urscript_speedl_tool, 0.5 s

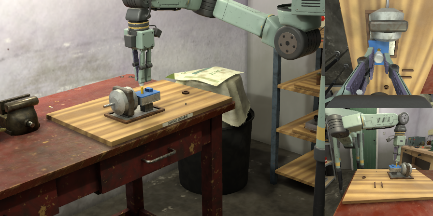R -85 447 1604, 0 100 0, -68 -1 74, 19. Base. Camera 588, -1 33 94, 100 4 0

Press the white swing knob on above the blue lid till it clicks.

speedl(in_tool([-0.002, 0.001, 0.016, 0.00, 0.00, 0.00]), a=5)
rq_move(255)
set_base([0.000, 0.000, 0.000])
